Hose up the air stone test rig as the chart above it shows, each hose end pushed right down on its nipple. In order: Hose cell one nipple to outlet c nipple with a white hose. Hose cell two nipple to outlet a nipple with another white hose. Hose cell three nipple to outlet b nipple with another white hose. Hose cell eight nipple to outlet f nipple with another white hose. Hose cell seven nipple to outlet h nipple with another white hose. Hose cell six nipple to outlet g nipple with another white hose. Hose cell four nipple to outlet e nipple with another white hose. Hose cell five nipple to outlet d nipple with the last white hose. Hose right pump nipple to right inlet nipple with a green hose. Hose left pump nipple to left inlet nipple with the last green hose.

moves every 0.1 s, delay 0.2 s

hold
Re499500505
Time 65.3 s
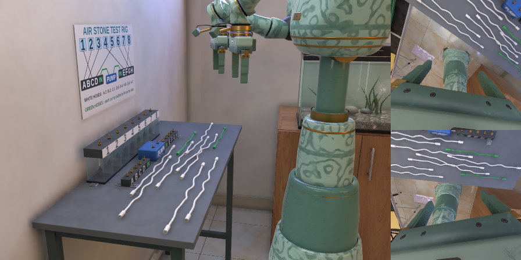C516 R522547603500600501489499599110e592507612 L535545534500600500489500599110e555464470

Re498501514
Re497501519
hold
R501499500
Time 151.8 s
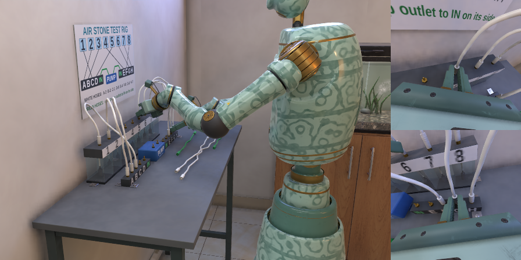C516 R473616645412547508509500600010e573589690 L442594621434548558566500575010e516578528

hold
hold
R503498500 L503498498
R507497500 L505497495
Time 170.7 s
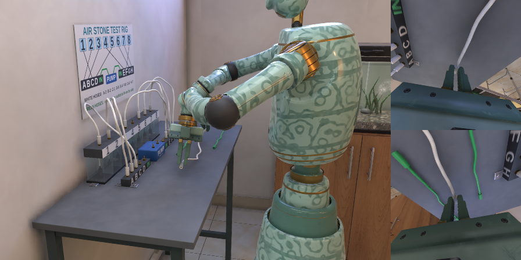C516 R511615642504594535408490539010e542557686 L489616538485593467599512491010e518559489

R483484484490509512500 L492488498514490507500
R483484484489508512500 L492489498514490507500
R483483484489508512500 L491488497514490508500
R483484484490508512500 L491488497514490507500
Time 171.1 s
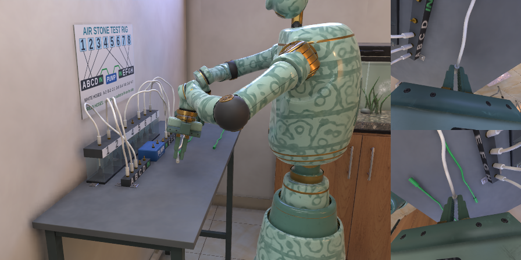C516 R504607635491597521417481552010e543556688 L485611537479596483597523510010e524558481

R483483484490508512500 L491488497514490507500
R482483484489508512500 L491488497514490507500
R482483485489508512500e502508497 L492487497514490508500
R483483485490508512500 L492487497514490508500
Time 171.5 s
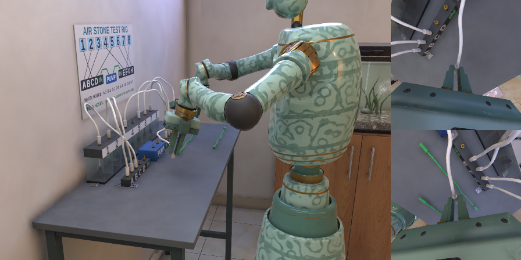C516 R496600628476597508427477565010e543557688 L481606536470595499591529530010e530555473

R483482485490509512500 L491487497514490507500
R482482485490509512500 L491487497514490507500
R482482485490508513500 L491486497514490507500
R483482485489508513500 L491486496514490507500
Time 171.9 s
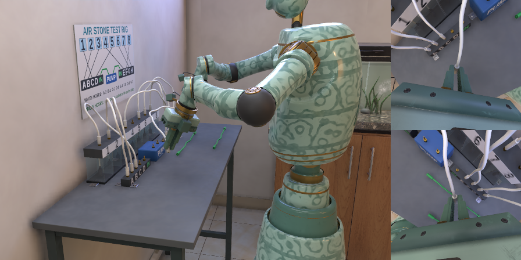C516 R489593622460592497440476577010e543559686 L477600535459590512582530549010e537551467

R483481485489508512500 L491486496515490507500
R483481486490508512500 L491487496515490508500
R482482486490509512500 L491487497514490508500
R480484486490509512500 L491488497513490507500
